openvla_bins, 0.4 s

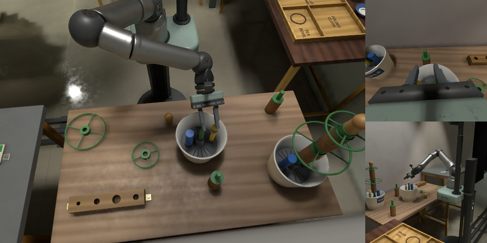R 100 18 801, 16 97 16, -98 17 -9, 38. Camera 980, 1 -45 -89

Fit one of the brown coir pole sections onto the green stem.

154 166 123 131 154 179 106
